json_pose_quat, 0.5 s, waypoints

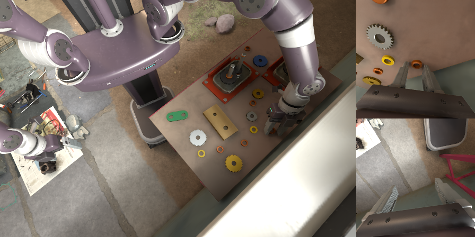R 284 -362 861, 0 0 -100, 0 100 0, 94. L 552 393 838, 33 -19 -93, 50 86 0, 36. Base. Camera 567 42 1453, -34 7 -94, 42 91 -8
{"right": {"position": [0.284, -0.362, 0.861], "rotation": [0.001, 0.000, -1.000, 0.000], "gripper": 0.094}, "left": {"position": [0.552, 0.393, 0.838], "rotation": [0.186, 0.255, 0.947, -0.051], "gripper": 0.036}, "base": [0.000, 0.000, 0.000]}

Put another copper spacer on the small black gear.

{"right": {"position": [0.284, -0.361, 0.861]}, "left": {"position": [0.542, 0.394, 0.851], "rotation": [0.183, 0.256, 0.948, -0.047], "gripper": 0.000}}
